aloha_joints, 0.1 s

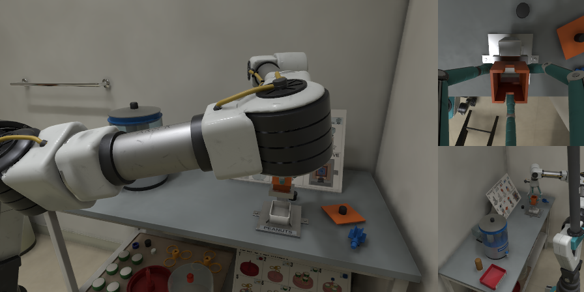R joints 131 68 -110 103 102 -96 139, 581 -442 143, 0 0 -100, -27 -96 0, 53, tips 0 -37 199, 28 16 199, -26 15 199. Torso joints 212. Base. Camera -64 -648 480, 79 51 -35, 54 -84 -3
[2.287, 1.189, -1.923, 1.793, 1.783, -1.668, 2.424, 0.30, 0.000, -0.037, 0.199, 0.028, 0.016, 0.199, -0.026, 0.015, 0.199, 0.212, 0.000, 0.000, 0.000]

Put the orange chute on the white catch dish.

[2.279, 1.201, -1.952, 1.813, 1.767, -1.626, 2.418, 0.22, 0.000, -0.027, 0.198, 0.014, 0.007, 0.195, -0.014, 0.008, 0.196, 0.213, 0.000, 0.000, 0.000]
